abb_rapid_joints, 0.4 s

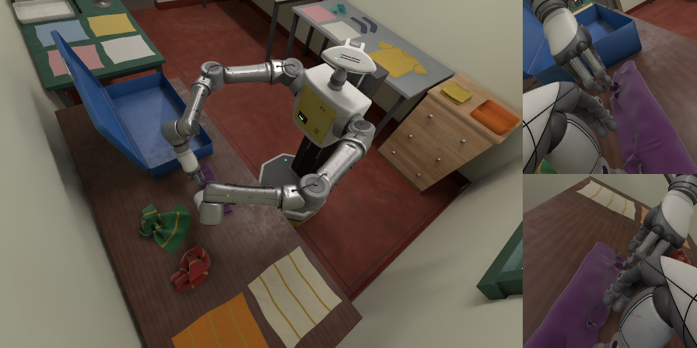R joints 79 43 -70 77 115 -63 -35, 703 -81 835, -16 1 -99, 16 99 -1, 49, tips 13 19 134, 26 83 135, 7 83 135, -11 43 71. L joints 86 36 -79 58 131 -69 -55, 732 80 835, -17 -1 -99, -3 100 -1, 49, tips 13 -18 134, 26 -84 135, 7 -84 136, -11 -43 71. Torso joints 579. Base. Camera 905 474 1776, -40 -36 -84, -81 58 14
T_ROB_R: MoveAbsJ [79.2,43.1,-69.6,77.3,115.5,-63.5,-34.9], vmax, fine, tool0;
T_ROB_R: g_MoveTo 48.7;
T_ROB_R: Set_thumb [13.3,18.6,133.8];
T_ROB_R: Set_index [25.5,83.4,135.3];
T_ROB_R: Set_middle [6.9,83.5,135.4];
T_ROB_R: Set_ring [-10.9,43.1,70.9];
T_ROB_L: MoveAbsJ [86.2,36.0,-78.9,58.0,130.7,-69.4,-54.7], vmax, fine, tool0;
T_ROB_L: g_MoveTo 49.4;
T_ROB_L: Set_thumb [13.2,-18.2,134.4];
T_ROB_L: Set_index [25.6,-83.7,135.4];
T_ROB_L: Set_middle [7.0,-83.8,135.6];
T_ROB_L: Set_ring [-10.7,-43.1,71.2];
Set_torso [579.4];
Set_base [0.0,0.0,0.0];

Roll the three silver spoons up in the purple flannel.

T_ROB_R: MoveAbsJ [80.3,49.1,-71.8,90.5,109.6,-55.9,-31.7], vmax, fine, tool0;
T_ROB_R: g_MoveTo 50.8;
T_ROB_R: Set_thumb [13.3,17.8,133.6];
T_ROB_R: Set_index [25.5,83.9,135.3];
T_ROB_R: Set_middle [6.9,84.1,135.3];
T_ROB_R: Set_ring [-10.3,43.8,71.1];
T_ROB_L: MoveAbsJ [87.8,43.3,-80.5,73.9,127.6,-61.0,-56.2], vmax, fine, tool0;
T_ROB_L: g_MoveTo 51.6;
T_ROB_L: Set_thumb [13.2,-17.4,134.4];
T_ROB_L: Set_index [25.6,-84.3,135.3];
T_ROB_L: Set_middle [6.9,-84.4,135.6];
T_ROB_L: Set_ring [-10.7,-43.2,70.8];
